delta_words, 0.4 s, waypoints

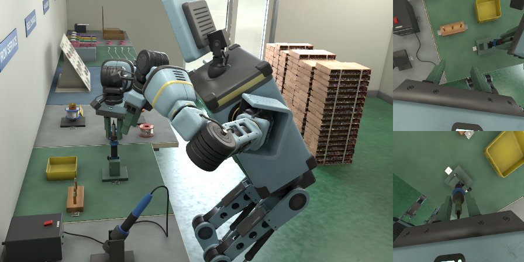R -252 571 1344, 0 100 1, -95 0 31, 32. L -173 465 1172, -32 95 7, 22 0 98, 60. Base. Camera 728, 2 37 93, 100 -6 0

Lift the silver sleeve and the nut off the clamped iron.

R up 2 cw 1 open 7 L right 0 B500500500
